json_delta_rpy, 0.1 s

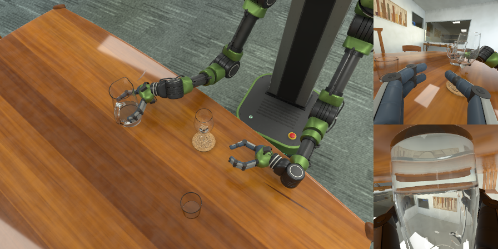R 739 -527 828, 86 -44 -26, 45 89 0, 107, tips 0 -62 147, 12 64 147, -12 61 147. L 717 -16 863, 44 -90 7, -90 -44 0, 35, tips 0 27 145, 12 -26 147, -12 -26 146. Camera 1304 181 2092, -43 -29 -86, -51 86 -4

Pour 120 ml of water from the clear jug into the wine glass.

{"right": {"position": {"x": 0.2, "y": -0.2, "z": 3.4}, "grip": 0.73}}
